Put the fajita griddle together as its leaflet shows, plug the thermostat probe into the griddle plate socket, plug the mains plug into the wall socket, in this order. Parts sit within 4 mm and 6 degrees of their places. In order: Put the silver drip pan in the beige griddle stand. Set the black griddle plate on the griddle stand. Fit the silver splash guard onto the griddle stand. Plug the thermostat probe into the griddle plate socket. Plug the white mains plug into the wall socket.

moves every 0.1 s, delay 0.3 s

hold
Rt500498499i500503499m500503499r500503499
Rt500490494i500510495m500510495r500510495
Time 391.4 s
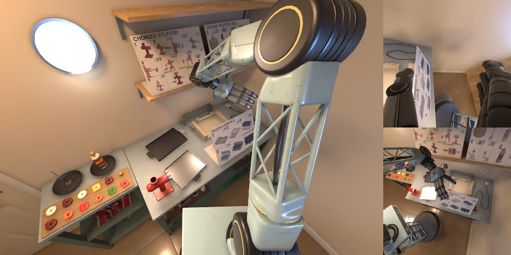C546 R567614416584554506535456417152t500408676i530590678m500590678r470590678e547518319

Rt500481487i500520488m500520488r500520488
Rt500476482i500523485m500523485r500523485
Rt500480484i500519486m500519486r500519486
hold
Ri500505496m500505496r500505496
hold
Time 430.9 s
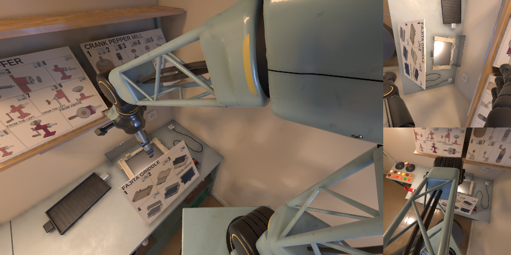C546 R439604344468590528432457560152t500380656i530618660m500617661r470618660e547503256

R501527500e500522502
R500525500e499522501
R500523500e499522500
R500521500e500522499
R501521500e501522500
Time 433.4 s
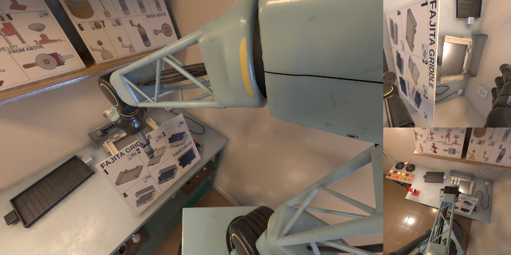C546 R439605344468590528432457560152t500380656i530618660m500617661r470618660e547503257

hold
hold
hold
hold
hold
Rt500503503i500502499m500498502r500501500
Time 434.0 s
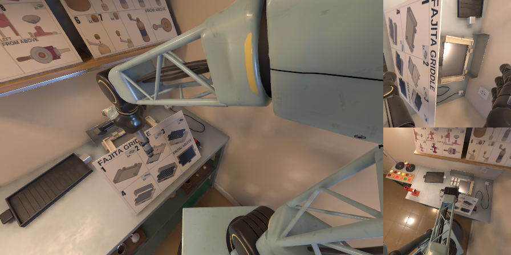C546 R439603344468590528432457560152t500380656i530618660m500617661r470618660e547504256

Rt500511509i500503499m500489508r500503499
Rt500520516i500504499m500480514r500500501
Rt500524517i500504498m500476515r500501500
Rr500502499
Ri500501499
Ri500503497r500503498
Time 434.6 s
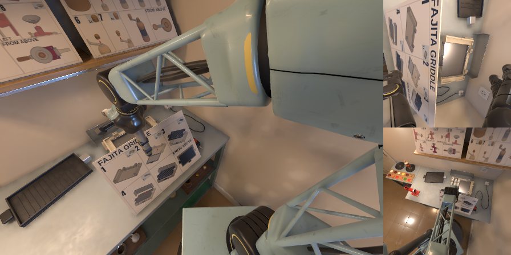C546 R439603344468590528432457560152t500392666i530623658m500604670r470620660e547504256

hold
hold
B500500507
B500500521
B500500538
R499500499 B500500552
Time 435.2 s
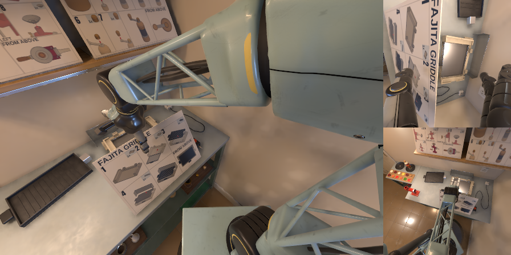C546 R439604344468590528432457560152t500407676i530623659m500591678r470624657e547504256

R499500499 B500500562
B500500568
R500500499 B500500570
B500500566
B500500558
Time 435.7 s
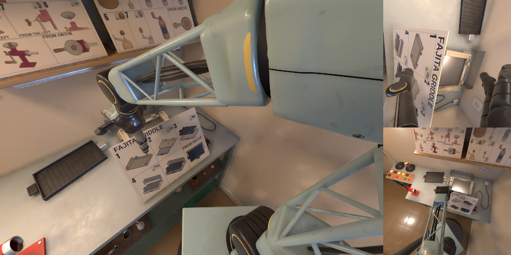C546 R439604344468590528432457560152t500407676i530623659m500591678r470624657e547504256

B500500546
B500500531
R501500501 B500500514
R502500502
hold
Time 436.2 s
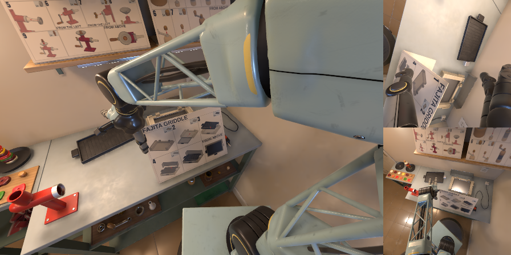C546 R439604343468590529432457560152t500407676i530623659m500591678r470624657e547504256

hold
hold
R494505508499503499500t500502500i500502498m500498500
R488511517497505498500t500506500m500494500
R480520528495508496500t500509500m500491500
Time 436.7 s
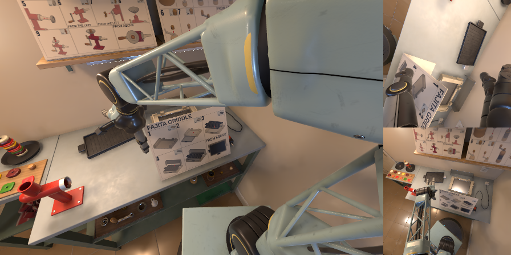C546 R439604344468590528432457560152t500407676i530623659m500591678r470624657e547504256

R477523534495509496500t500510500m500490500
R476525537495508497500t500510500m500490500
R478527537495507498500t500509500m500490500
R481528537495505499500t500507500m500490500
R482529537495504500500t500506500m500489500
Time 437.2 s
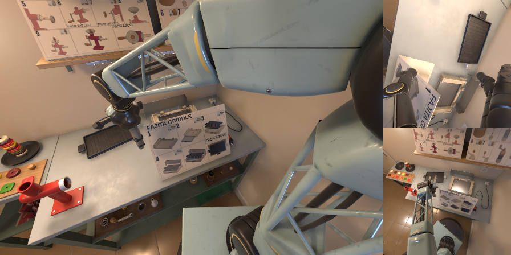C546 R433610353475593526437464568142t500416676i530622660m500581678r470624657e538505274

R484529538495503500500t500506499m500489500
R486529539495502501500t500507499m500489500
R487529539495501502500t500508499m500489500
R488529539495500503500t500508500m500489500
R489529540494499503500t500508500m500488500
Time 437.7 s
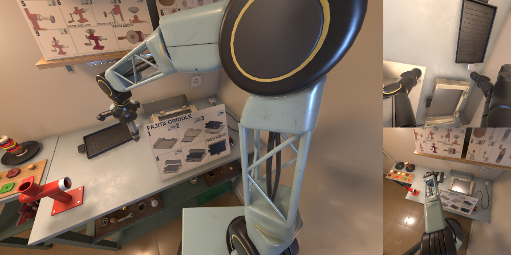C546 R423624372480596519442473577114t500427676i530622660m500565678r470624657e525512300

R490529541494499503500t500509500m500488500
R490528541494499503500t500509500m500495500
R490528541494499502500t500510500m500495500
R489527542493499502500t500509500m500496500
R489526542492500501500t500509500
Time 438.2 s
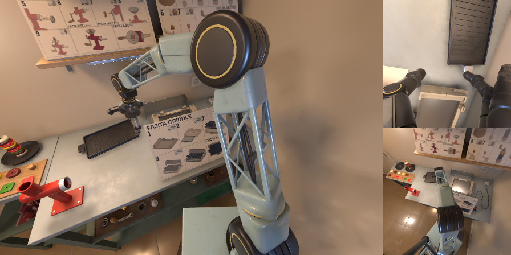C546 R416639392477597508443480580086t500438676i530622660m500548678r470624657e517525324

R490522538493500501500t500510500
R491518533494501500500t500504500m500493499r500499501
R492514526495501500500t500512498i500499500m500478495r500494505
R494511520496501499500t500502500i500503497m500501500r500501500
R497506511t500502500i500505496
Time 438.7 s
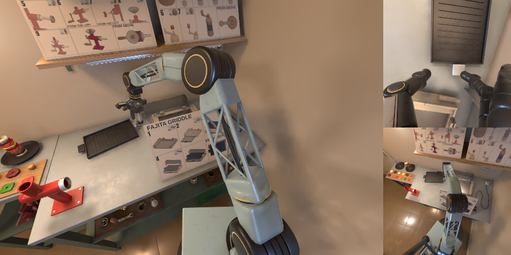C546 R411653412476597495442490581068t500451676i530622660m500542678r470624657e510545346

hold
R500499499
hold
hold
R498508500500500501500
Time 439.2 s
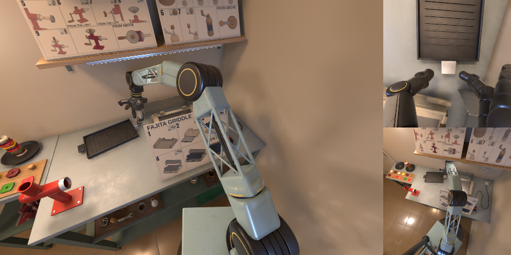C546 R409657421477597489443496582060t500457676i530623658m500540678r470624657e506556354

R497517500
R496524500
R495522500t500501500m500498500
R495519500t500505500m500495500
R496515500t500508500m500492500
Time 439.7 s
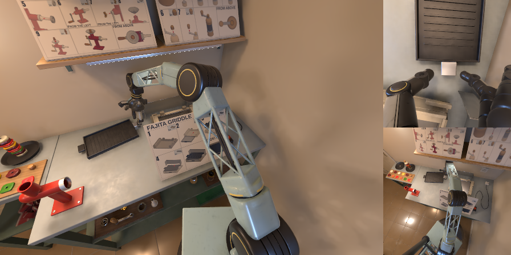C546 R408661421476597489443495582062t500457676i530625657m500541678r470625657e505558354

R498508500t500511500m500489500
Rt500512500m500488500
Rt500501500i500499500m500499500
Rt500507498i500497503m500488496r500497503
Rt500519493i500493506m500469487r500493506
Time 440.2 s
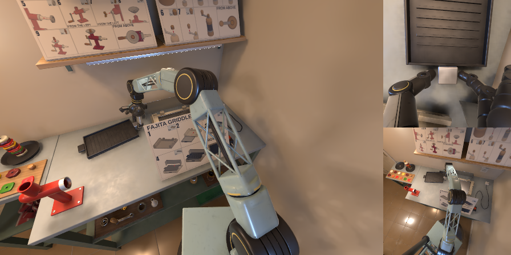C546 R406669421476597489443495582048t500463676i530625657m500534678r470625657e503562356

Rt500531487i500493506m500452476r500493506
Rt500531487i500492506m500452475r500492506
Rt500533487i500492506m500451475r500492506
Ri500492506r500492506
Rt500532487i500492505r500492505
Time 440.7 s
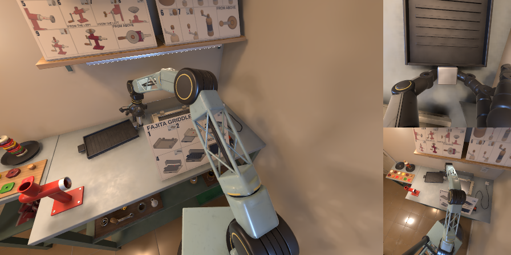C546 R406669421476597489443495582037t500469675i530619662m500529677r470619662e503562356

Ri500492505r500492505
Ri500492505r500492505
Ri500492505r500492505
R501498500i500493504r500493504
hold
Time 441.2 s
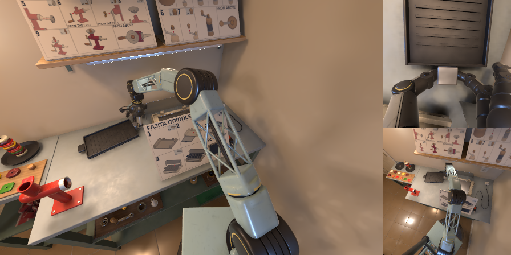C546 R406670421476597490443495582037t500469675i530607670m500529677r470607670e503562356

hold
R503490497500501500500
R505483493500503500500
R510475485500506500500
R515472478500509500500
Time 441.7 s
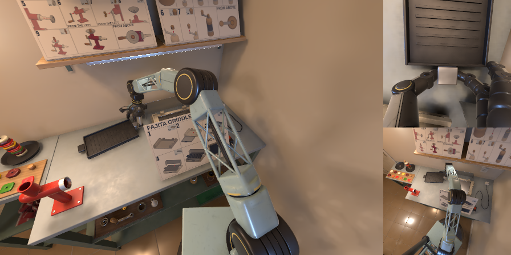C546 R406670421476597490443495582037t500469675i530599675m500529677r470599675e503562356

R519470474500511500500
R520470474500511500500
R522473475499511500500
R525476478499510501500
R531478487499508503500
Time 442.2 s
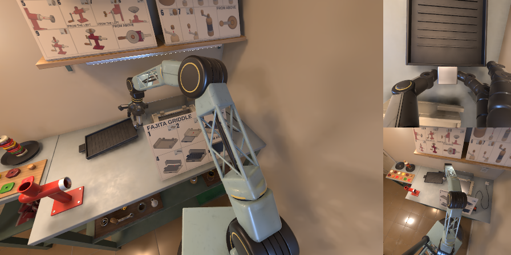C546 R411660413475597493453494588037t500469675i530599675m500529677r470599675e509548348

R536482498498505504500e533481491
R539488509497502505500
R539494515497500507500
R538497517497499507500
R538497517497499507500
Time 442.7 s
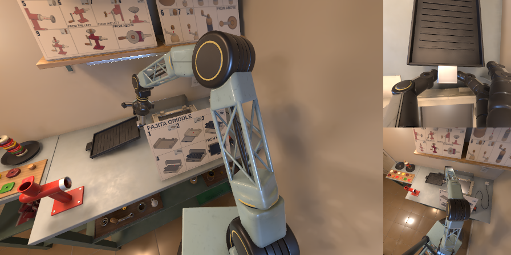C546 R424650405472596496467494594037t500469675i530599675m500529677r470599675e520533337

R537497517497498506500
R538496517498498506500
R538495518498499504500
R538493517
R536489517499499501500
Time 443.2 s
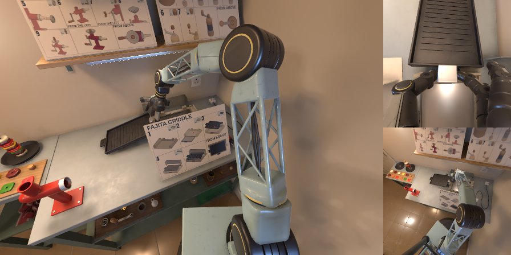C546 R442649412462592492467495594037t500469675i530599675m500529677r470599675e537532340

R535486515
R532484514
R526484510
R518487507
R511490505
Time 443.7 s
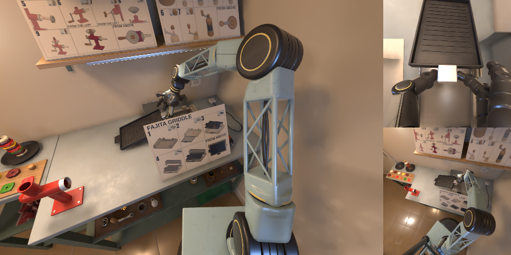C546 R460646420459591490465495594037t500469675i530599675m500529677r470599675e548532341

R506493503
R503495501
hold
hold
hold
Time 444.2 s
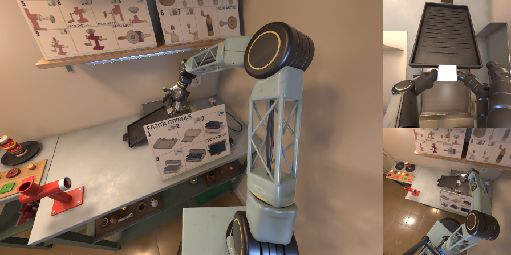C546 R468641424459591490465495594037t500469675i530599675m500529677r470599675e551531340

hold
hold
R500498499
R500498499500500501500
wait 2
R502501500499500501500
R504506500499500502500
R506511502498501504500
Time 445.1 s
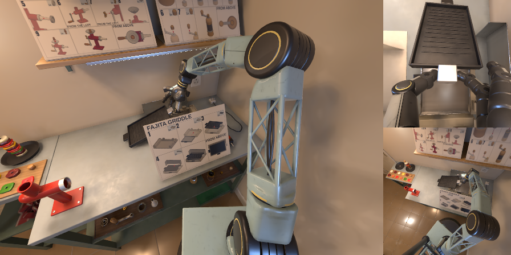C546 R468641424459591490465495594037t500469675i530599675m500529677r470599675e551531340

R508512502498500505500
R510512504498500506500
R513514506498500506500
R518513508497500506500
R523510510498499505500
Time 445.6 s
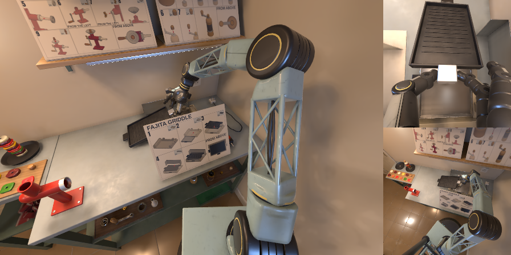C546 R470645424456589488466495594037t500469675i530599675m500529677r470599675e554534343

R526505511
R526501511
R527498511
R528498511
R528498511
